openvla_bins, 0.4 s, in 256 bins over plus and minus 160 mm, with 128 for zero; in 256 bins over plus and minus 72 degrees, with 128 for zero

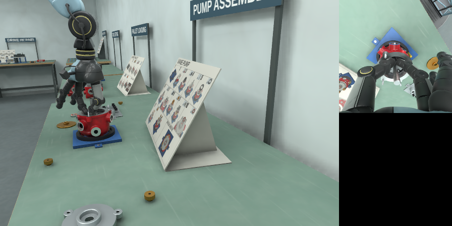R -280 -10 866, -6 94 33, -87 -21 44, 0, tips 0 -13 175, 30 110 167, 0 10 178, -30 110 168. Base. Camera 338, -2 -96 -28

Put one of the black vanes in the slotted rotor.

128 128 128 128 128 128 22 128 122 128 128 128 128 128 131 128 128 128 128 128 128 128
